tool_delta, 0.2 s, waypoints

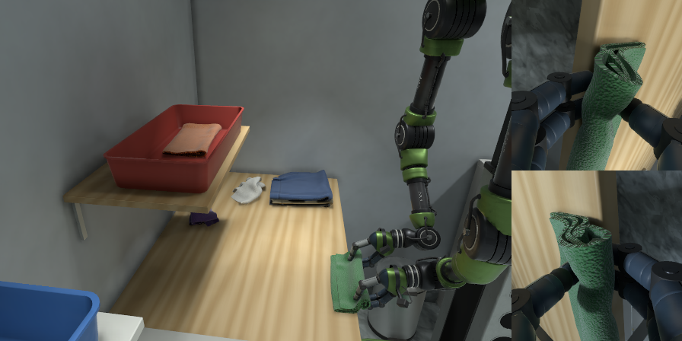R 338 782 932, -68 72 10, 71 69 -13, 4, tips 0 -14 146, 12 7 147, -12 7 147. L 312 780 758, -69 72 10, -72 -69 0, 5, tips 0 14 145, 12 -10 147, -12 -7 147. Base. Camera 806, 0 43 90, 100 0 0

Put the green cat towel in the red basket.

R500498499500500500496t500535479i500474485m500473484 L500502499500500500495t500466479i500526486m500527484 B500500500
